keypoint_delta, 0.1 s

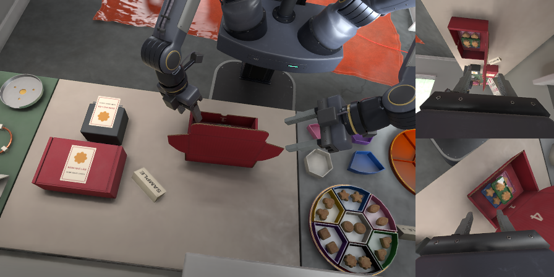R -3 685 398, 29 95 -10, 75 -29 -59, 55. L 237 558 279, -71 71 6, -9 0 -100, 60. Base. Camera 811, 7 90 42, 100 -7 0

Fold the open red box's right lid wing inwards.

R466499500527495508511490493 L500500500 B500500500
